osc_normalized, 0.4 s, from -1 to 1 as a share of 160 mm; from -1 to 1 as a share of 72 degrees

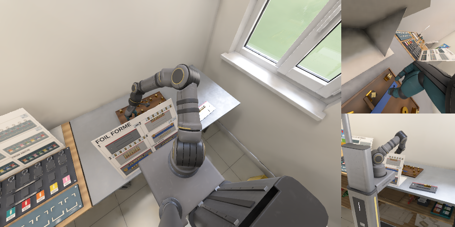R 457 98 91, 0 -1 -100, -13 99 -1, 13, tips 13 21 105, 13 57 106, 6 37 62. Base. Head -34 58. Camera -3 119 766, 44 -30 -84, -57 -82 0

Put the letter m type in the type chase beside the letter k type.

[-0.051, 0.179, -0.135, 0.001, 0.000, 0.006, 0.66, 0.000, 0.000, 0.000, 0.000, 0.000, 0.000, 0.000, 0.000, 0.000, 0.000, 0.000, 0.000, 0.000, 0.000]
